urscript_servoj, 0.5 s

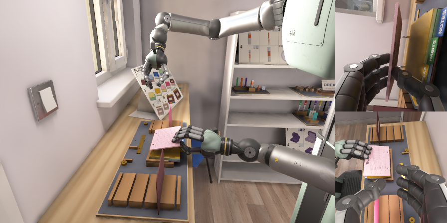R joints 70 49 -64 86 -72 23 128, 583 -150 249, 1 71 -71, 100 0 1, 16, tips 0 -18 144, 23 16 146, 0 16 146, -23 16 146. L joints 9 24 -83 97 68 -6 21, 481 20 89, 97 -23 -1, -2 -3 -100, 0, tips 0 8 143, 23 -8 146, 0 -7 146, -23 -7 146. Torso joints 861. Base. Camera 473 642 455, 7 -92 -38, -100 -7 0
servoj([1.2241, 0.8505, -1.1216, 1.5096, -1.2638, 0.3975, 2.2385]) # right
rq_move(223) # right
set_thumb([0.000, -0.018, 0.144]) # right
set_index([0.023, 0.016, 0.146]) # right
set_middle([0.000, 0.016, 0.146]) # right
set_ring([-0.023, 0.016, 0.146]) # right
servoj([0.1540, 0.4216, -1.4483, 1.6913, 1.1826, -0.0969, 0.3704]) # left
rq_move(255) # left
set_thumb([0.000, 0.008, 0.143]) # left
set_index([0.023, -0.008, 0.146]) # left
set_middle([0.000, -0.007, 0.146]) # left
set_ring([-0.023, -0.007, 0.146]) # left
set_torso([0.861])
set_base([0.000, 0.000, 0.0000])

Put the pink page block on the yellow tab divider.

servoj([0.1571, 0.4440, -1.4333, 1.7515, 1.1472, -0.1898, 0.3569]) # left
rq_move(254) # left
set_thumb([0.000, -0.017, 0.128]) # left
set_index([0.023, 0.008, 0.139]) # left
set_middle([0.000, 0.010, 0.137]) # left
set_ring([-0.023, 0.010, 0.137]) # left
set_base([0.000, 0.000, 0.0002])
